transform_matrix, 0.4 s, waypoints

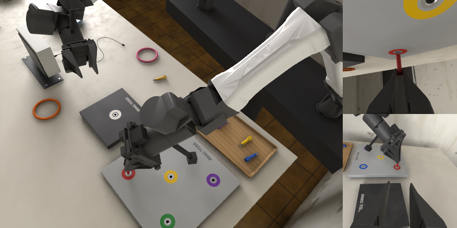R 613 -61 967, 8 93 -36, 99 -5 10, 36. L 625 164 855, 77 -26 -58, 34 94 2, 11. Camera 687 411 1406, -34 -48 -81, -85 53 4
right matrix: -0.072 0.994 0.077 0.613 0.369 -0.046 0.928 -0.061 0.927 0.095 -0.363 0.967; gripper: 0.036
left matrix: -0.535 0.340 0.773 0.625 0.215 0.940 -0.265 0.164 -0.817 0.025 -0.577 0.855; gripper: 0.011

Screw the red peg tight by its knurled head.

right matrix: -0.073 0.994 0.078 0.613 0.369 -0.046 0.928 -0.062 0.927 0.097 -0.363 0.967
left matrix: -0.318 0.825 0.467 0.627 0.483 0.565 -0.668 0.166 -0.815 0.013 -0.579 0.855; gripper: 0.006
